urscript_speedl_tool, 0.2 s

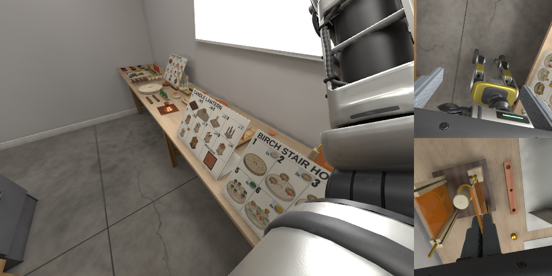R 446 306 319, 0 100 0, -82 0 -57, 3. L -277 -36 45, 0 100 0, 82 0 57, 110. Base. Head -35 40. Camera 1372, 0 64 77, 100 0 0

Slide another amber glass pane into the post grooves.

speedl(in_tool([-0.003, 0.002, 0.111, 0.00, 0.00, 0.00]), a=5) # right
rq_move(255) # right
speedl(in_tool([0.000, 0.000, 0.000, 0.00, 0.00, 0.00]), a=5) # left
rq_move(0) # left
set_base([0.000, 0.000, 0.00])
set_head([0.00, 0.00])
